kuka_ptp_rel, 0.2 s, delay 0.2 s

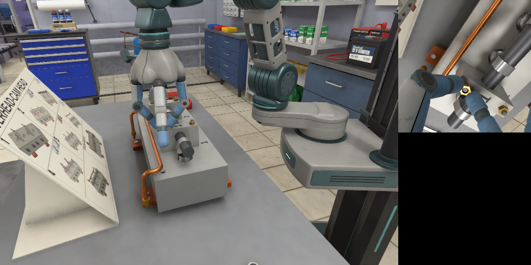R joints 9 -51 15 83 -1 82 -149, 512 239 178, 0 0 -100, -98 -22 0, 11, tips 0 -15 158, 124 0 138, 0 15 158, -124 0 138. Torso joints 546. Base. Camera 386 738 413, 8 -88 -47, -100 -8 -3

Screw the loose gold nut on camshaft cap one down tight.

PTP_REL {A1 -0.05, A2 0.11, A3 0.13, A4 -0.11, A5 -0.09, A6 0.01, A7 0.03}
GRIP(0.0)
SET_thumb({thumb_x 0.0, thumb_y 24.4, thumb_z -17.5})
SET_index({index_x -6.4, index_y 0.0, index_z 6.2})
SET_middle({middle_x 0.0, middle_y -35.8, middle_z -29.7})
SET_ring({ring_x 5.4, ring_y 0.0, ring_z 5.1})
